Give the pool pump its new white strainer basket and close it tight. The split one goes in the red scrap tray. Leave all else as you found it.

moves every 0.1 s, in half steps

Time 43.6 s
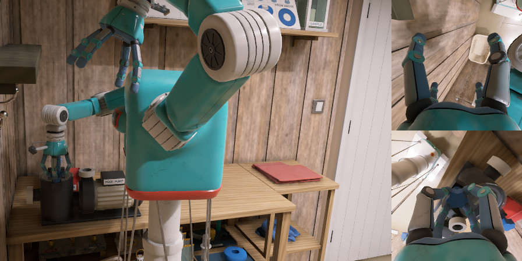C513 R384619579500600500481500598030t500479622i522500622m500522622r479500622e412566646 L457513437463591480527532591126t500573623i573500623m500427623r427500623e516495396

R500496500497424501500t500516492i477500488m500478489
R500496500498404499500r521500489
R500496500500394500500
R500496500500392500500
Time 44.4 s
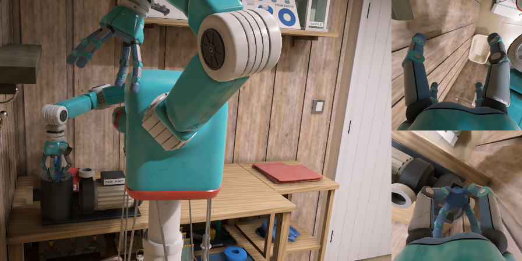C513 R384619579500600500400500496030t500479623i522500622m500522622r479500622e409559646 L457513438463591480527532591126t500573623i573500623m500427623r427500623e516495396

R503496499500392500500
R503496499498392499500
R503496499498392499500
R503496499500392500500t500517491i476499487m500477488r523499488
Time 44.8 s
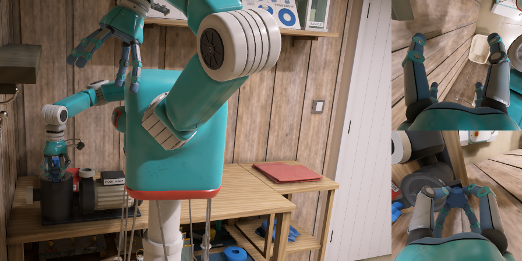C513 R383619579500600500441500419030t500479623i522500622m500522622r479500622e408555646 L456513438463591480527532591126t500573623i573500623m500427623r427500623e515495396

R503496499500392500500t500516492i477499488m500479489r521499489
R503496499500392500500t500518491i474499486m500475487r524499487
R503496499500392500500t500521489i471499483m500473484r527499484
R502496501500392500500t500518491i474499486m500475487r524499487
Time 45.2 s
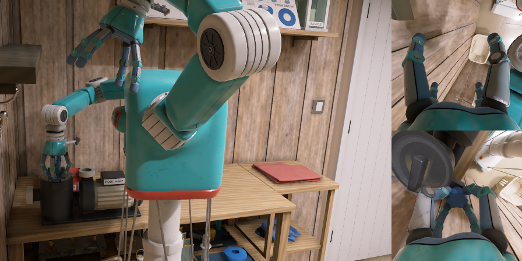C513 R383619579500600500518500402030t500479623i522500622m500522622r479500622e407552646 L456513437463591480527532591126t500573623i573500623m500427623r427500623e515495396

R504496502498392499500t500520489i472499483m500473484r527499484
R504496502500392500500t500516492i478499488m500479489r521499489
R504496502500392500500t500517491i476499487m500477488r522499488
R504496502500392500500t500519490i473499485m500474486r525499486
